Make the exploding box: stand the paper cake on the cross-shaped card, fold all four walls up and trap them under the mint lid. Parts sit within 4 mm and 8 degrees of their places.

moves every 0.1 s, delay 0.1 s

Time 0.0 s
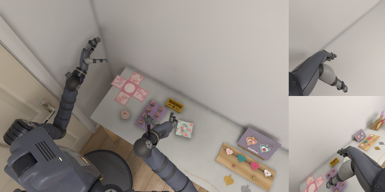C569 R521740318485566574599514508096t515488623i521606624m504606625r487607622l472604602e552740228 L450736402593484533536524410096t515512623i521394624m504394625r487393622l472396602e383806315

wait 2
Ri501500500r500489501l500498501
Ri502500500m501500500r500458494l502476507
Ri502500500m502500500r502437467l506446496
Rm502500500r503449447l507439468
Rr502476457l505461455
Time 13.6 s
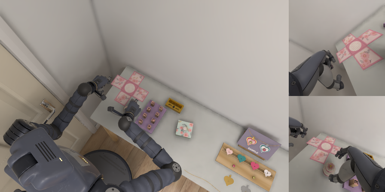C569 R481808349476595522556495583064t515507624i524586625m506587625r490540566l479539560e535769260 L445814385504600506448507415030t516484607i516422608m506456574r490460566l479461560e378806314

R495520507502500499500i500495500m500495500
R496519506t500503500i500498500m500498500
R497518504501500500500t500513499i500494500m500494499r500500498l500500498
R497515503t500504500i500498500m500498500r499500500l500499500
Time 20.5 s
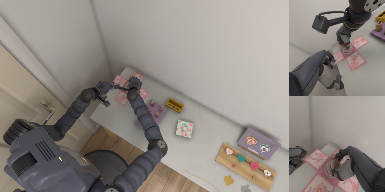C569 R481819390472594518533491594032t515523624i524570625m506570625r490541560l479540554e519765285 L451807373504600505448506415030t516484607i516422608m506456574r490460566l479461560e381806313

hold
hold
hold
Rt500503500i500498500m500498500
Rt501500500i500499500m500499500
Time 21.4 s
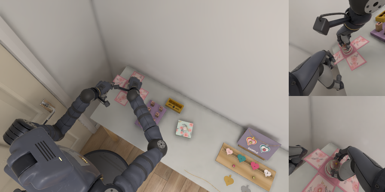C569 R481819390472594519533491594036t515521624i524572625m506572625r490541560l479540554e519765285 L451807373504600505448506415030t516484607i516422608m506456574r490460566l479461560e381806313

Rr500500503l500499502
Rr500500503l501498503
Rr500500503l501499503
Rl500500502
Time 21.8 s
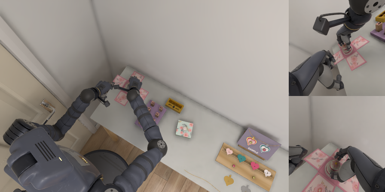C569 R481819390472594519533491594049t515515624i524579625m506579625r490541563l479539557e519765285 L451807373504600505448506415030t516484607i516422608m506456574r490460566l479461560e381806313

R501494498r500500502
R503483496500499500500r500500502l500500501
R504477493499494500500l500500501e516483497
R503480489498488499500r500499501
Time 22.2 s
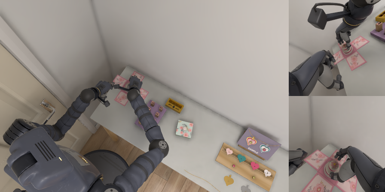C569 R482814389472594518532491594050t515514624i524579625m506579625r490541565l479539559e521764284 L451808373504600505448506415030t516484607i516422608m506456574r490460566l479461560e381806313

R502485486498484498500
R500491486498482498500
R499494487498482499500
R499495487497482499500
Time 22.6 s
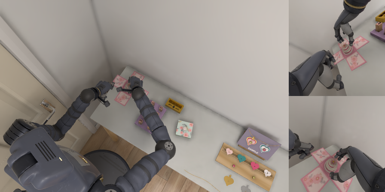C569 R482809383471596507505494600050t515514624i524579625m506579625r490540566l478539559e528755282 L451807373504600505448506415030t516484607i516422608m506456574r490460566l479461560e382806313

R499495487498482498500
R499495486498482498500
R499495486498482498500
R498494487498483499500
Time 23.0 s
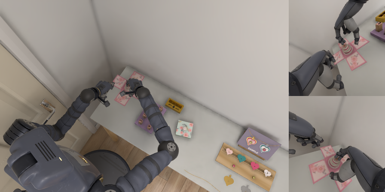C569 R482807377473596498482497598050t515514624i524579625m506579625r490540566l478539559e530753281 L451807373504600505448506415030t516484607i516422608m506456574r490460566l479461560e382806313

R498496489498485499500
R499497492498488499500
R499498495499493499500e500496502
hold
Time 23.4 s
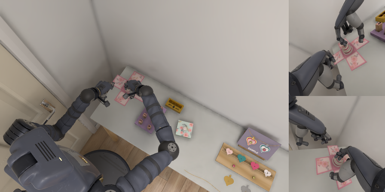C569 R481805373476597491463500593050t515514624i524579625m506579625r490540566l478539559e531752281 L451807373504600505448506415030t516484607i516422608m506456574r490460566l479461560e382806313

R500500499500499500500
hold
hold
hold
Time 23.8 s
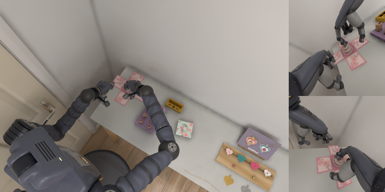C569 R481805372476597490461500592050t515514624i524579625m506579625r490540566l478539559e531751281 L451808373504600505448506415030t516484607i516422608m506456574r490460566l479461560e381806313

B500500498
B500500492
B500500484
B500500475
L501500499 B500500467
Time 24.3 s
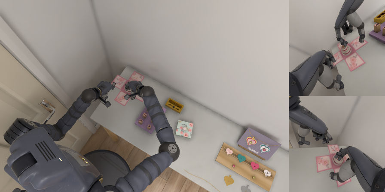C569 R484805371476597491463500593050t515514624i524579625m506579625r490540566l478539559e531751279 L454808372505600505446506416030t516484607i516422608m506456574r490460566l479461560e383806313

R501499499 B500500458
R501499499 L501500499 B500500451
R501500499 B500500445
B500500439
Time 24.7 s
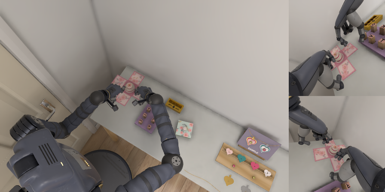C569 R501805360475597494477500597050t515514624i524579625m506579625r490540566l478539559e535751259 L471808365505600504435506424030t516484607i516422608m506456574r490460566l479461560e394806317

L501499500 B500500433
B500500428
B500500424
R500499499 L500500499 B500500421
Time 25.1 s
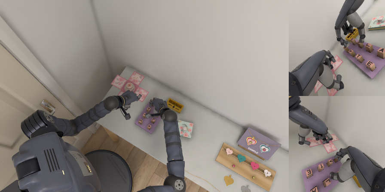C569 R519805343474597499494500600050t515514624i524579625m506579625r490540566l478539559e535751241 L491807354506600503423506437030t516484607i516422608m506456574r490460566l479461560e405806320

R500499499500501500500 B500500419
B500500417
B500500416
B500500416
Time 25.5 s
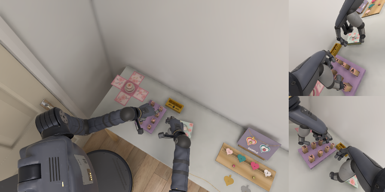C569 R541805311475597506522500598050t515514624i524579625m506579625r490540566l478539559e528751204 L516807329506600501409506460030t516484607i516422608m506456574r490460566l479461560e427806319

B500500417
B500500419
B500500422
B500500426
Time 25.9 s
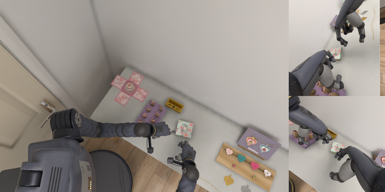C569 R552805283477597511542500591050t515514624i524579625m506579625r490540566l478539559e518751184 L531807305506600500402506481030t516484607i516422608m506456574r490460566l479461560e440806316

B500500431
B500500436
B500500442
B500500448
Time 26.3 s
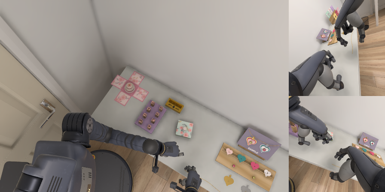C569 R556805250480597516562500578050t515514624i524579625m506579625r490540566l478539559e498751161 L541807277506600499400506504030t516484607i516422608m506456574r490460566l479461560e456806307

R500500501 B500500455
L499500501 B500500463
B500500471
R500500501500499500500 B500500479
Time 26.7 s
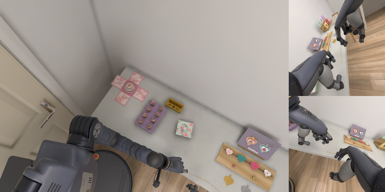C569 R555805232482597519572500570050t515514624i524579625m506579625r490540566l478539559e488751152 L544807261506600498402506516030t516484607i516422608m506456574r490460566l479461560e463806302

L500500501 B500500488
R500500502 L500500502 B502500496
B511500500
L501500501 B526500501
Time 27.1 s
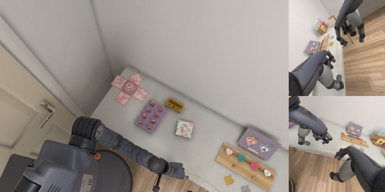C569 R554805228483597519573500568050t515514624i524579625m506579625r490540566l478539559e486752150 L544807257506600498402506519030t516484607i516422608m506456574r490460566l479461560e464806301

B541500501
B551500500
B556500500
B556500500
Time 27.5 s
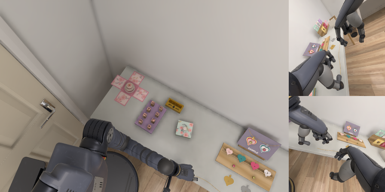C569 R569805225483597519573500568050t515514624i524579625m506579625r490540566l478539559e501752147 L559807253506600498402507519030t516484607i516422608m506456574r490460566l479461560e479806298

B550500500
B539500500
B525500500
B510500501
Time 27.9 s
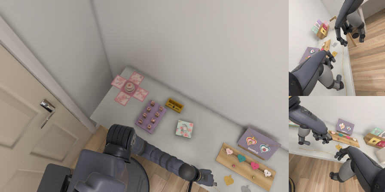C569 R592806219482596519573500568050t515514624i524579625m506579625r490540566l478539559e524752141 L582808248506600498402506519030t516484607i516422608m506456574r490460566l479461560e502806292

B501500505
B498500513
B499500522
B500500530
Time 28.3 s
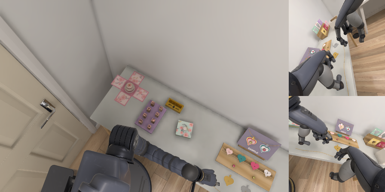C569 R592805222482597519571499570050t515514624i524579625m506579625r490540566l478539559e527752143 L582807251506600498402507517030t516484607i516422608m506456574r490460566l479461560e500806293

B500500537
R501500501 L500500501 B500500544
B500500551
R498499502 B500500557
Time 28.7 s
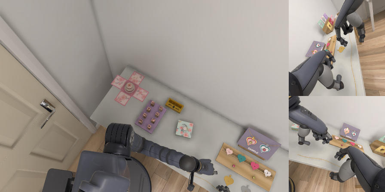C569 R594805236480597517564500577050t515514624i524579625m506579625r490540566l478539559e535752150 L581808263506600498400506507030t516484607i516422608m506456574r490460566l479461560e495806297

L500500501 B500500563
L501501501 B500500568
B500500573
B500500577
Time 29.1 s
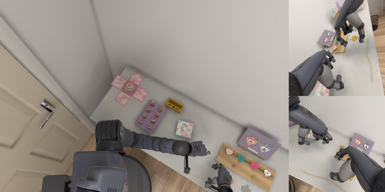C569 R592805262477597513549500587050t515514624i524579625m506579625r490540566l478539559e550752167 L574808287506600500401506489030t516484607i516422608m506456574r490460566l479461560e483806304

R499499501 B500500580
B500500582
B500500584
L499499500 B500500585
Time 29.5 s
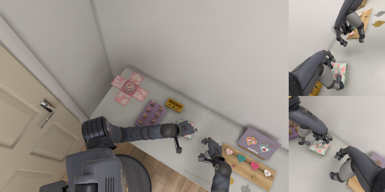C569 R580805299475597507524500597050t515514624i524579625m506579625r490540566l478539559e567752199 L556808317506600501407506463030t516484607i516422608m506456574r490460566l479461560e462806310

L499499500 B500500585
B500500584
B500500582
L500500500 B500500580
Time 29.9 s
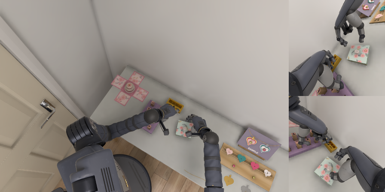C569 R564805325474597501502500600050t515514624i524579625m506579625r490540566l478539559e572752222 L536807338506600503418506444030t516484607i516422608m506456574r490460566l479461560e448806311

B500500577
B500500573
B500500568
B500500563
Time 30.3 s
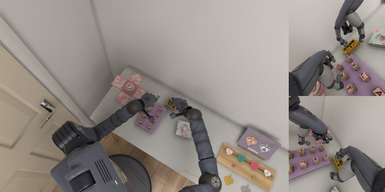C569 R538805351475597494477500597050t515514624i524579625m506579625r490540566l478539559e572752256 L508808356505600504435506424030t516484607i516422608m506456574r490460566l479461560e428806307

B500500557
R501500499 L501500499 B500500551
B500500544
B500500537
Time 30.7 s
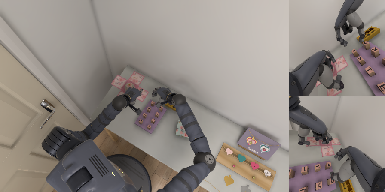C569 R519805363476597490461500592050t515514624i524579625m506579625r490540566l478539559e568752274 L488808364504600505448506415030t516484607i516422608m506456574r490460566l479461560e418806302

B500500529
B500500521
R501500499 L501499499 B500500513
R502500499 L502499499
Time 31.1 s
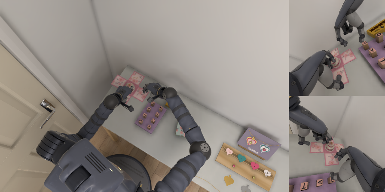C569 R509805368477597488454500589050t515514624i524579625m506579625r490540566l478539559e566752281 L479808366504600505455506411030t516484607i516422608m506456574r490460566l479461560e414806300

hold
hold
hold
hold
